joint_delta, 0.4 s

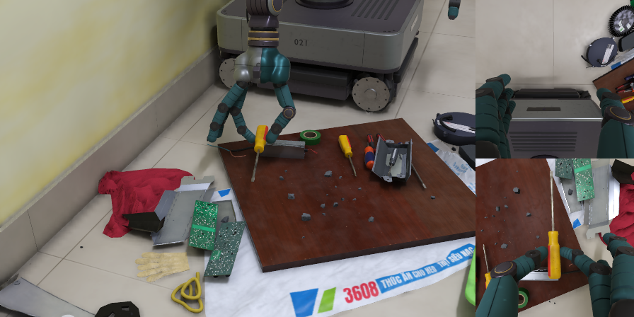R joints 101 98 15 65 -5 -21 63, 39 -741 135, 8 -33 -94, -97 -23 0, 25, tips 0 -30 231, 37 125 232, 0 23 234, -37 124 232. L joints -8 96 0 96 67 -22 33, 449 -46 338, 0 0 -100, 0 -100 0, 202, tips 0 120 232, 37 -117 234, 0 -117 234, -37 -117 234. Torso joints 23. Camera 573 -2116 963, -34 78 -52, 92 39 -3

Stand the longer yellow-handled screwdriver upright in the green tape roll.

R475491487573539436495485t500519493i500500500m500471487r500500500
